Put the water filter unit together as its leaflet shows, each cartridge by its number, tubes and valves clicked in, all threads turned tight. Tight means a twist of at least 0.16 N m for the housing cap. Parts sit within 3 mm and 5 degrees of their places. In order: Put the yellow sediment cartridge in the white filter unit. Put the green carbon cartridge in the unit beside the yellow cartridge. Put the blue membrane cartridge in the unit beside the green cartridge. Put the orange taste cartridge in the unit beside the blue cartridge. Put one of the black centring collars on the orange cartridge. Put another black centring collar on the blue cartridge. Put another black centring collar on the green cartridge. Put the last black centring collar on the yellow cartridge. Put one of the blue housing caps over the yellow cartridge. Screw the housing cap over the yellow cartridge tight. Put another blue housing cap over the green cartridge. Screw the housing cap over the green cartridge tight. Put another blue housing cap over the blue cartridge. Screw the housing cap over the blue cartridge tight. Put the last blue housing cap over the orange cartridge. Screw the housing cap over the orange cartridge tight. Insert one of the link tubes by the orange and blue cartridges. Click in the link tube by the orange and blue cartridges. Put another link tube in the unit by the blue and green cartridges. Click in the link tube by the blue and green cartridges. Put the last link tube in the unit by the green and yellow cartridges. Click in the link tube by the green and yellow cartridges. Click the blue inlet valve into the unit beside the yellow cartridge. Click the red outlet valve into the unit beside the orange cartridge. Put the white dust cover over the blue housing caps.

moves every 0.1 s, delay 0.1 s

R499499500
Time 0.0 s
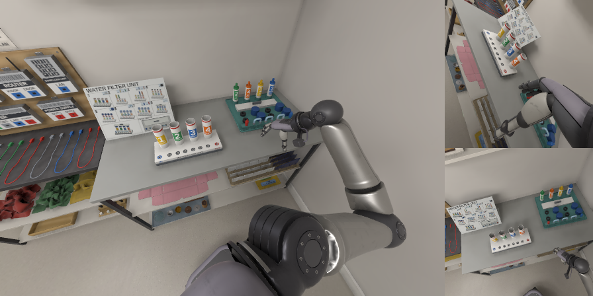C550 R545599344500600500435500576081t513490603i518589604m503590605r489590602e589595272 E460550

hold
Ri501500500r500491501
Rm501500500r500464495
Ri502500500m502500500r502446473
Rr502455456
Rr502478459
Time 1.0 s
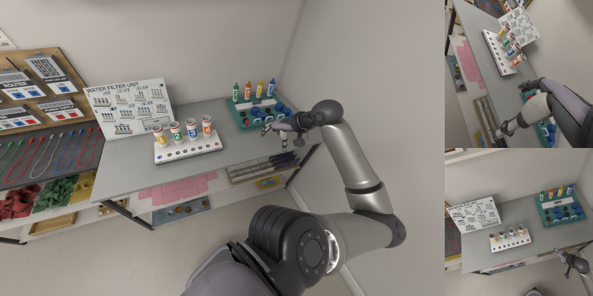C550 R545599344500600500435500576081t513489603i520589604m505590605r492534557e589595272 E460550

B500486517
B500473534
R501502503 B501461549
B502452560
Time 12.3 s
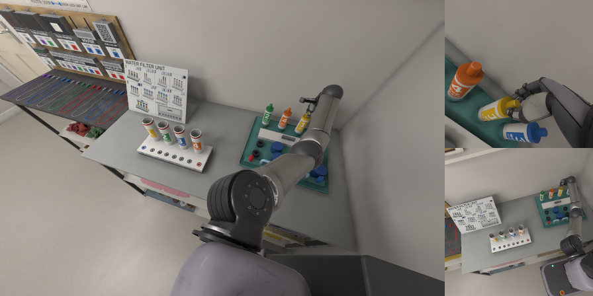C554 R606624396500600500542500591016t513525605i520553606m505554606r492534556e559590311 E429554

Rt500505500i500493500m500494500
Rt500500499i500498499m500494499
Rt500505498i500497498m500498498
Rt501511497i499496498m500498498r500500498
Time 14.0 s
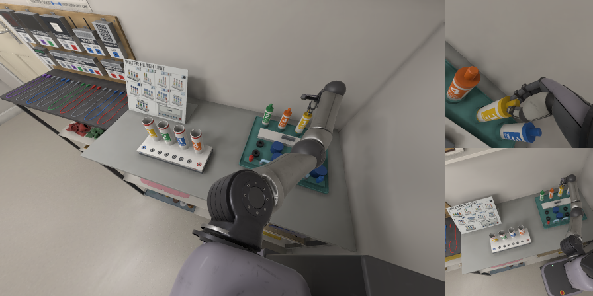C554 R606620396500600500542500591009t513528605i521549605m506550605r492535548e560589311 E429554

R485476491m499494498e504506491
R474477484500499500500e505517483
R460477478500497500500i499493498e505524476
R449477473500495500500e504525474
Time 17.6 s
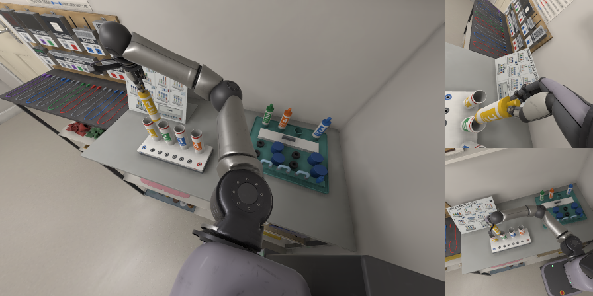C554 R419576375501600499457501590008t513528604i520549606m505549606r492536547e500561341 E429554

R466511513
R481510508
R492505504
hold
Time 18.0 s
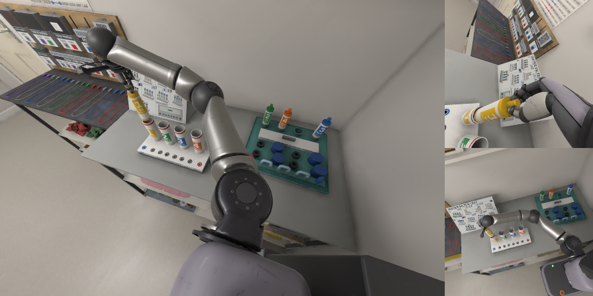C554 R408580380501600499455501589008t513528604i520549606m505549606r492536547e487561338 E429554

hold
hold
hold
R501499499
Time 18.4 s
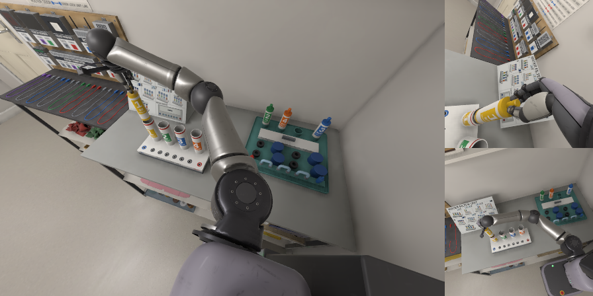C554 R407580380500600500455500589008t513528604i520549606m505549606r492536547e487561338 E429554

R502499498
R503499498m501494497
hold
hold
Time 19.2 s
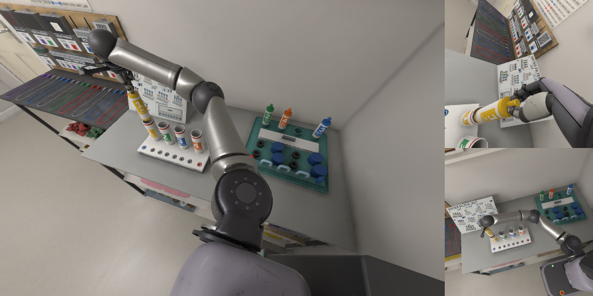C554 R408580380500600500455500589008t513528604i521549606m506550605r492536547e487561338 E429554

R501503496504500501500
R501504496
R501505497501500501500
R501506498
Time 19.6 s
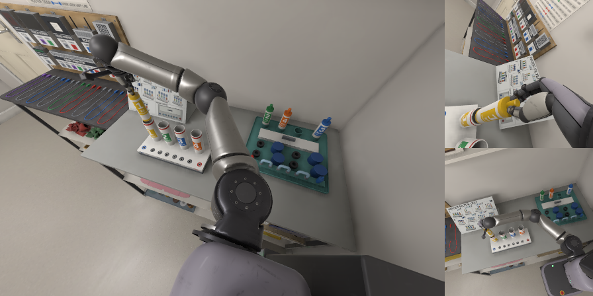C554 R408582379499600504455496589008t513528604i521549606m506550605r492536547e489562339 E429554

R501506499
R500506499
R500506498
R500505498
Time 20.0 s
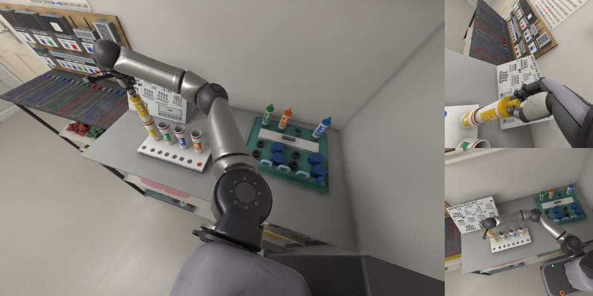C554 R408584379498600503455496589008t513528604i521549606m506550605r492536547e490563339 E429554

R501503499
hold
hold
R500499498
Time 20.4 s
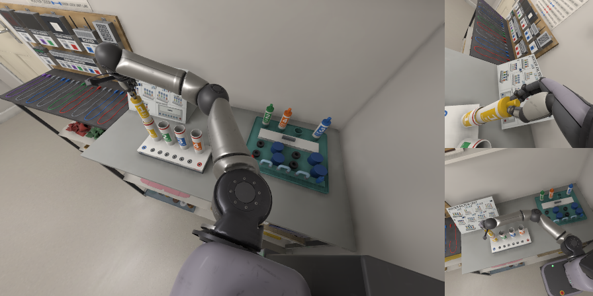C554 R408586379498600503455496589008t513528604i521549606m506550605r492536547e491563340 E429554

hold
hold
hold
R500511499
R500526499501500500500
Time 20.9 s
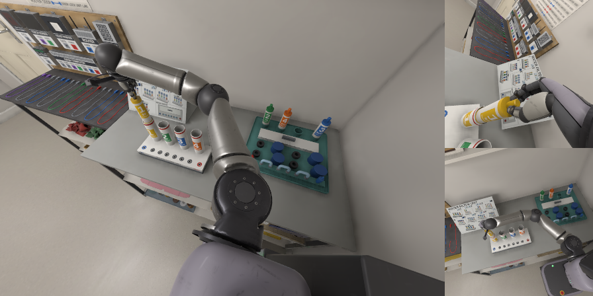C554 R408586379498600503455496589008t513528604i521549606m506550605r492536547e491563340 E429554

R501541499
R501548499
R501549499
R501547499
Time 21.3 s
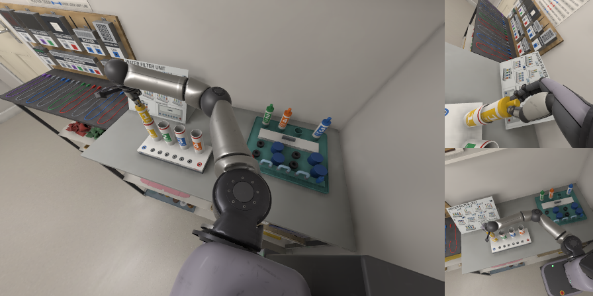C554 R408598379499600504455496589008t513528604i521549606m506550605r492536547e493567340 E429554

R501540499e503514500
R501531499e501512500
R500521498e500509500
R500513498t502511497e499504500
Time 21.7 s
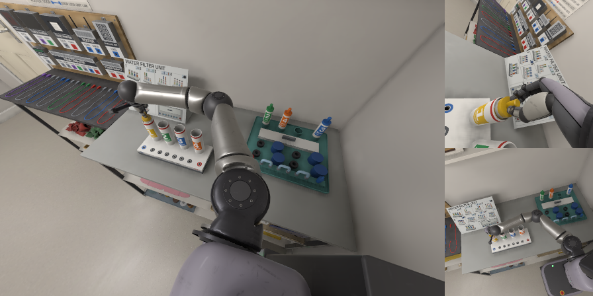C554 R408612379499600504455496589008t513528604i521549606m506550605r492536547e494570340 E429554

R500507498e499502500
Re499502500
hold
hold
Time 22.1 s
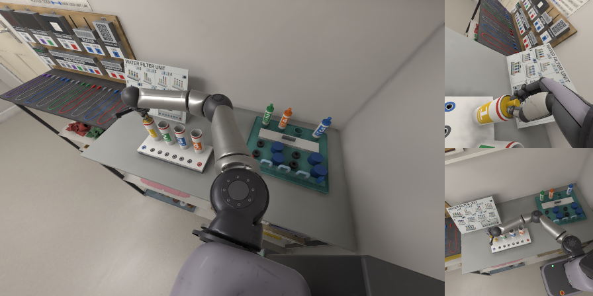C554 R408616379498600504455496589008t513528605i520548606m506549605r492536547e494572340 E429554

hold
R501499499t501509497i498495498m499495497
Rt500503499i499498499m500498499
Rt500499500i500501500m500501500
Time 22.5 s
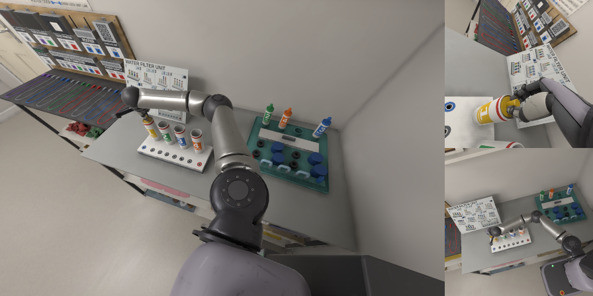C554 R408616379498600504455496589009t513528605i520549606m506549605r492536547e494572340 E429554

Rt500498500i501502500m501503500
Rt500497500i500503500m500504500
Rt500496500i500504500m500504500
Rt500495500i500508500m500506500r500499504
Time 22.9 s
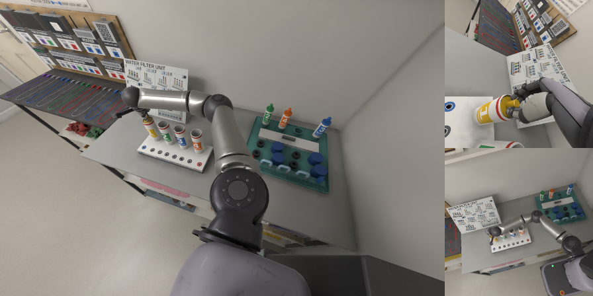C554 R408616379498600504455496589014t513525605i521551606m506553605r492536547e494572340 E429554

Ri500506500m500505500
Rr500499504
Rm499501500r500499504
R500498499r500499504
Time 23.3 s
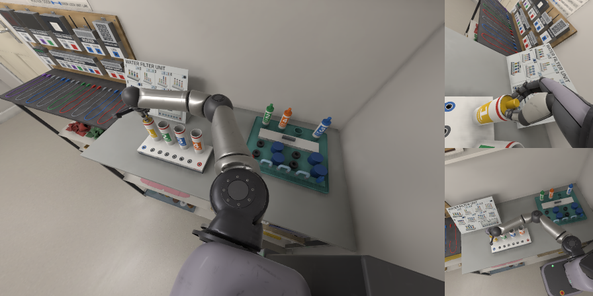C554 R408616379498600504455496589024t513521605i520558606m506558605r492535551e494572340 E429554

R500490499
R501482499t500499500i499501500m500501500r500500502
R503477499
R507478500
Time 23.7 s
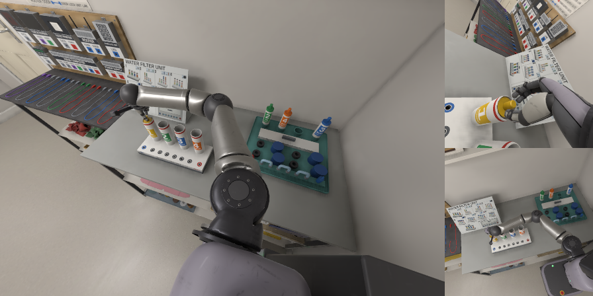C554 R408613379498600504455496589025t513520605i520558606m505558605r492534555e494571340 E429554

R518483502500501500500
R530487505500503500500
R545491508500506500500
R555493510500509500500
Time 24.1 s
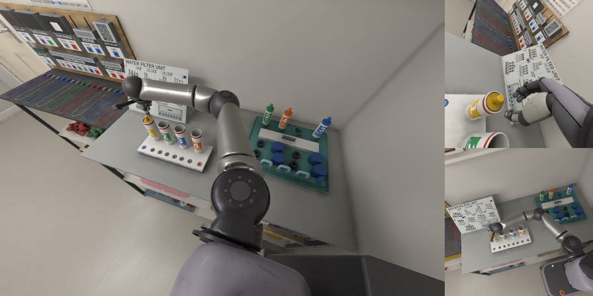C554 R415607381498600504457495590026t513520605i520559606m505559605r492534555e499569341 E429554

R562496512499511500500
R564497512499512500500
R565499512499513499500
R565500512499515499500
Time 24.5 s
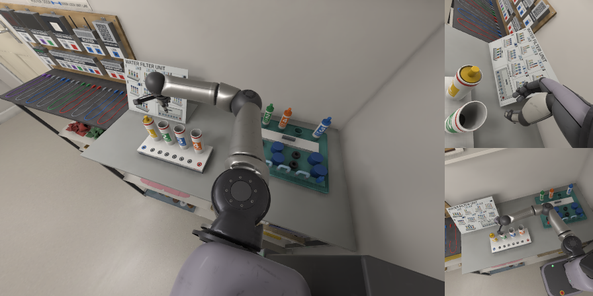C554 R436606385498600504469496595026t513520605i520559606m505559605r492534555e515568341 E429554

R565501512499516499500
R564501512499516500500e541497484
R564501513500516500500e538494483
R564501513500517500500
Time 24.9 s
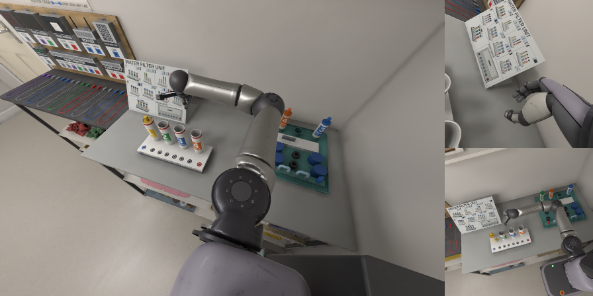C554 R458607390499600503487497599026t513520605i520559606m505559605r492534555e531568337 E429554

R565502512499517499500
R565502512499518500500
R564502512499518500500
R564502513499518500500
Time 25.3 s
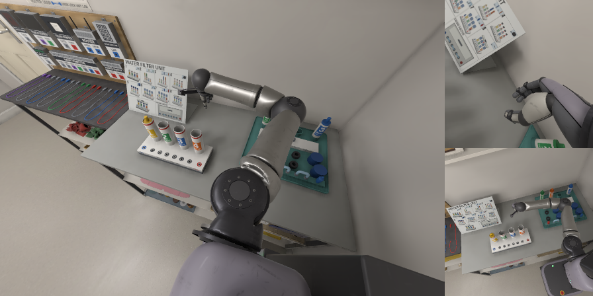C554 R481608395500600502507498600026t513520605i520559606m505559605r492534555e543567331 E429554

R564502513499517500500
R564502513499517500500
R564502512500517499500
R565502512500517499500
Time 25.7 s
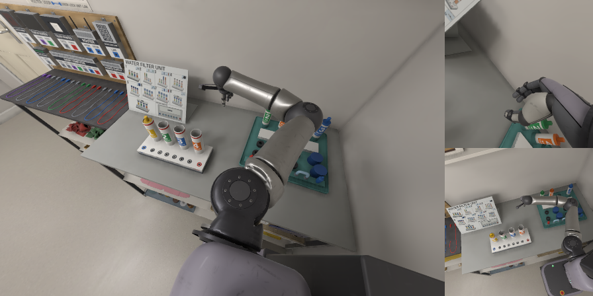C554 R503609400500600501528499596026t513520605i520559606m505559605r492534555e551567324 E429554

R565502512500517500500
R564502513499516500500
R564503513499515500500
R564503513500514500500
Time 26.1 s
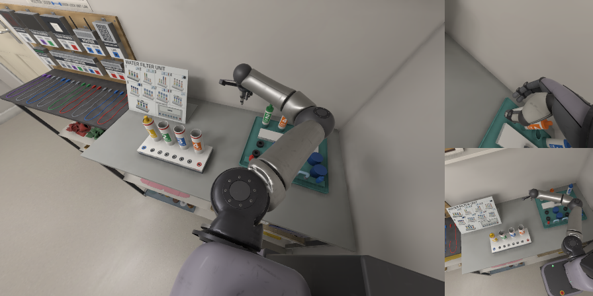C554 R526610404500600501546500589026t513520605i520559606m505559605r492534555e556566319 E429554

R564504512500513500500
R563504512500512500500
R558506511500510500500
R551508510500508499500
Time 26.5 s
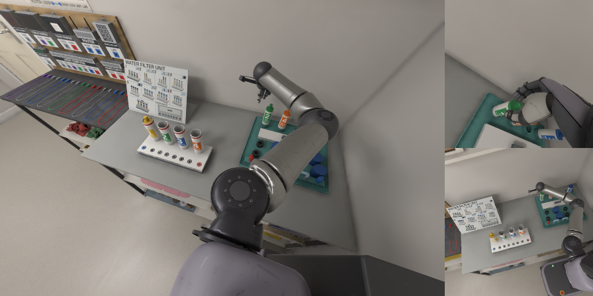C554 R548612409499600500559501580026t513520605i520559606m505559605r492534555e558567317 E429554

R538510507500505499500
R526510505501503499500
R513507502
hold
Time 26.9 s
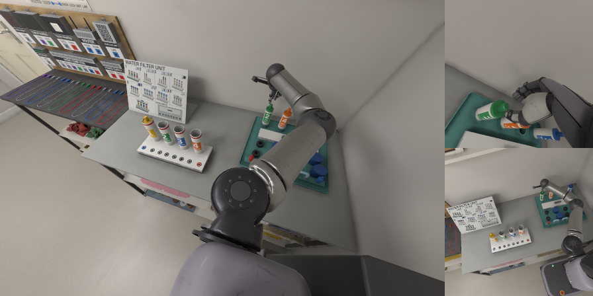C554 R561615412500600500564500577026t513520605i520559606m505559605r492534555e558567318 E429554

hold
hold
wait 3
R497500499
R496500500
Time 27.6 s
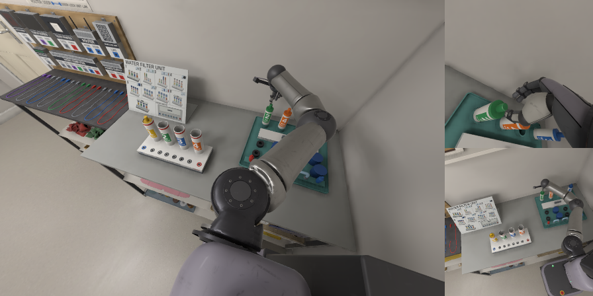C554 R562616412500600500564500577026t513520605i520559606m505559605r492534555e558568318 E429554

hold
hold
R499499499
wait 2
R499504499
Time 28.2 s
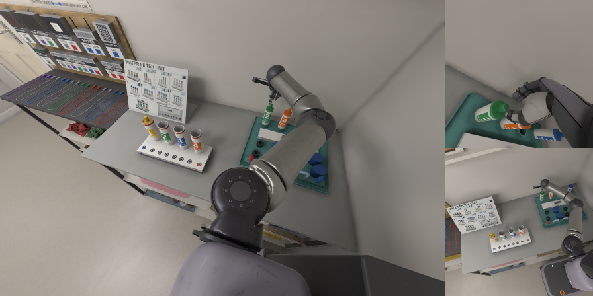C554 R561616412500600500564500577026t513520605i520559606m505559605r492534555e557568318 E429554

R499510499499500500500
R499514499
R498515499
R499515499
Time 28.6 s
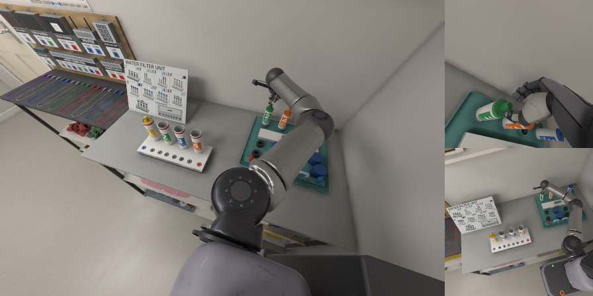C554 R561620412500600500564500577026t513520605i520559606m505559605r492534555e557569319 E429554

R499513499
R499508499
hold
hold
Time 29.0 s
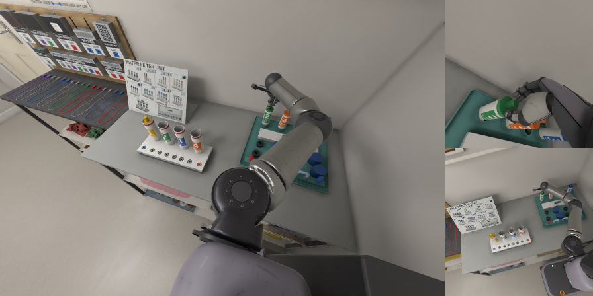C554 R561624412500600500564501577026t513520605i520559606m505559605r492534555e557570319 E429554

Rt500505500i500495500m500496500
Rt500506500i500494500m500495500
R499499500i500494500m500495500
Rt500505500i500494500m500495500
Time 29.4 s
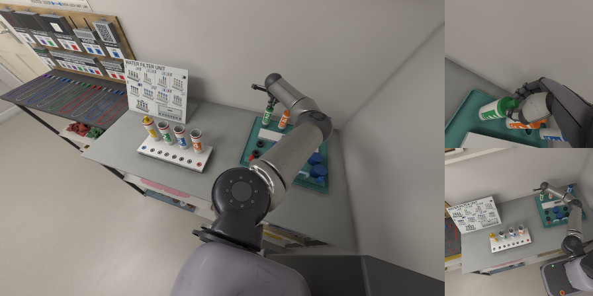C554 R561624412500600500564501577018t513524605i520554606m505555605r492534555e557570319 E429554

Rt500505500i500494500m500495500
Rt499505500i500494500m500495500
Rt499500500i500498500m500495500
Rt500503499i500497499m500499499
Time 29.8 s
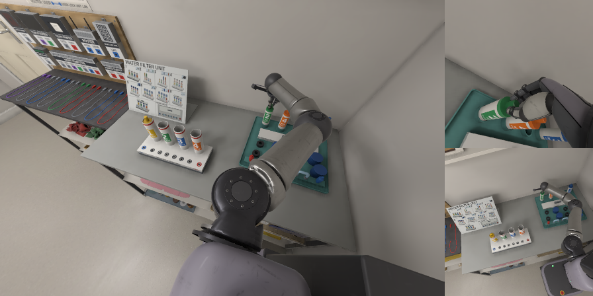C554 R561624412500600500564501577011t513527605i520550606m505550606r492534555e557570319 E429554

Rt501508497i499495498m500498498
Rt501514496i499494498m500497498r500500497
Rt501514496i499493498m500495498
hold
Ri499492497r500500498
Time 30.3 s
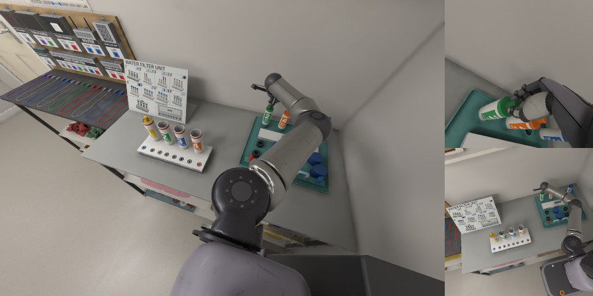C554 R561624412500600500564501577009t513528605i520549606m506550605r492534553e557570319 E429554

Rr500500498
hold
Rt502513496i498493498m499494498r500500498
hold
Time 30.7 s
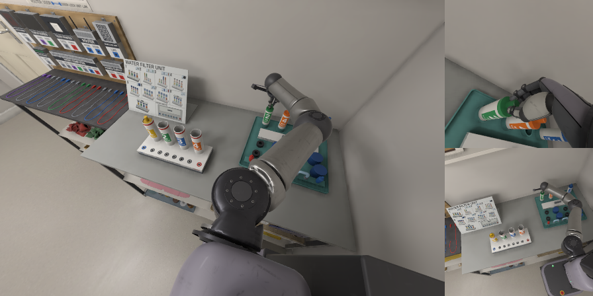C554 R561624412500600500564501577008t512528605i521548606m506550605r492534551e557570319 E429554

R499494499r500500498
R499485499
R498477499
R498473498i498493497r500501499e501496499
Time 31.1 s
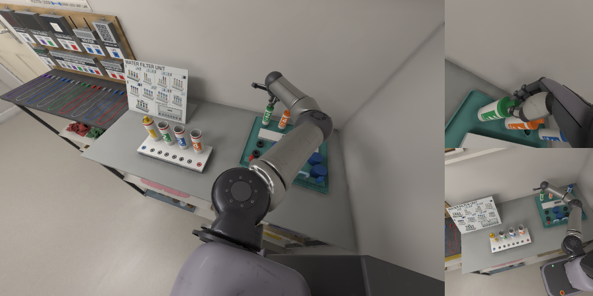C554 R561622412500600500564501577008t513528605i520549606m505550605r492534549e557569319 E429554

R494474497
R486476495500499500500
R473478492500497500500
R459478488500494500500r500501499
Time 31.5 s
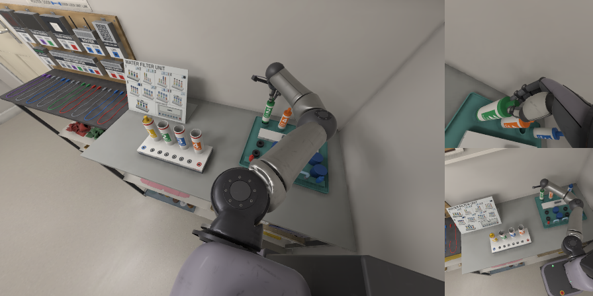C554 R559613411500600500564501577009t513528605i520549606m505550605r492535548e558567318 E429554

R448477485500490500500
R441477483500488500500
R438478482500486500500
R437478481500485500500e497499504
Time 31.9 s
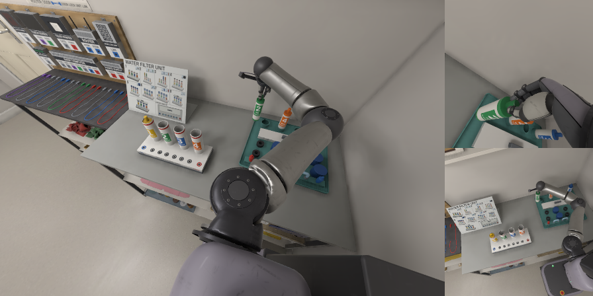C554 R542606406500600500555500584009t513528605i520549606m505550605r492536547e559564316 E429554

R437478481500484500500
R437478481500483500500
R437478481500482500500
R437479481499481500500
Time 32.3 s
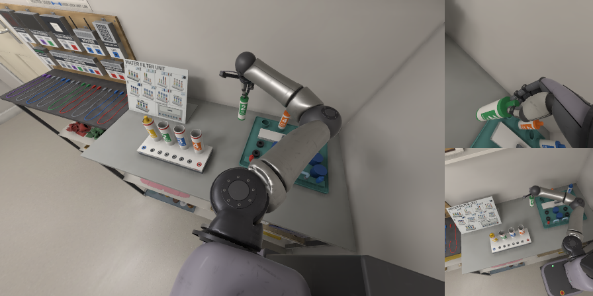C554 R520599400500600500538500593009t513528605i520549606m505550605r492536547e558564317 E429554

R437479481499480500500
R437479481499480500500
R437479481500480500500
R437479481500480500500
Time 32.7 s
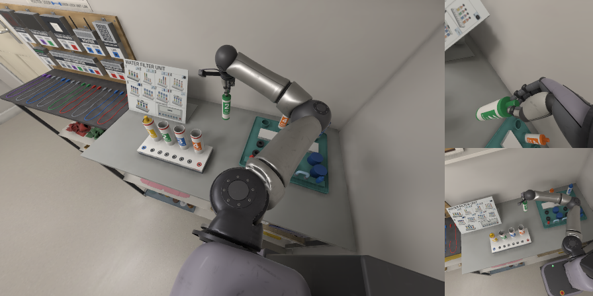C554 R499592394500600499515500599009t513528605i520549606m505550605r492536547e554563322 E429554

R437480481500481500500
R436480481500481500500
R436481481500481500500
R436481481500482500500
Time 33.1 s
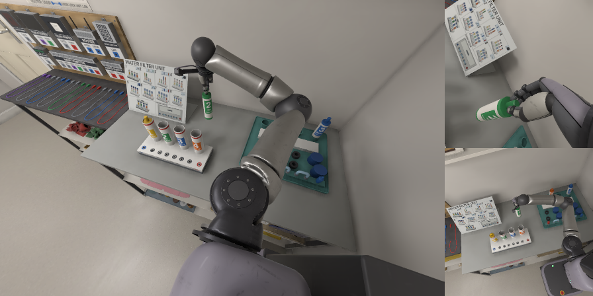C554 R477585387501600500492500600009t513528605i520549606m505550605r492536547e545564329 E429554

R436482481500482500500
R436483481500483500500
R436485481500484501500
R436487480500486501500
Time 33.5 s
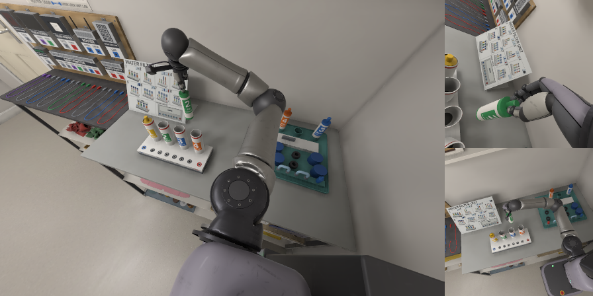C554 R455579381501600500471501596009t513528605i520549606m505550605r492536547e530565337 E429554

R438491481500487500500
R442496482500489500500
R452501485501492500500
R466507489
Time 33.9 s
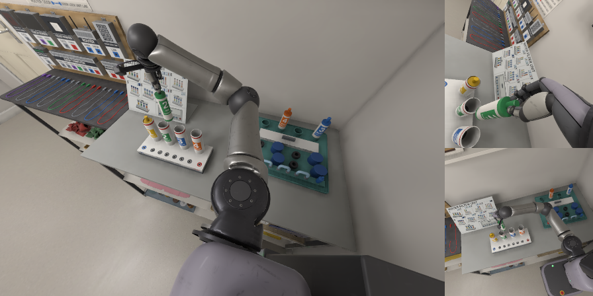C554 R435577375501600499457501590009t513528605i520549606m505550605r492536547e513566341 E429554

R480507493
R491505496
hold
hold
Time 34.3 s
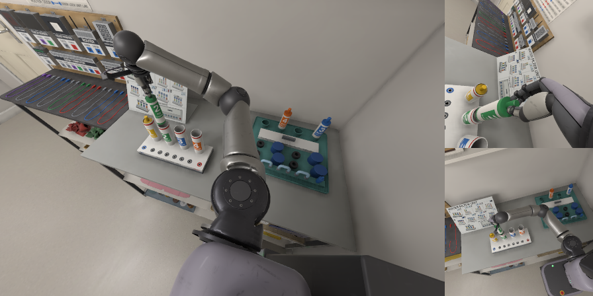C554 R427579373501600500455500589009t513528605i520549606m505550605r492536547e506566341 E429554

hold
hold
hold
R502499498
hold
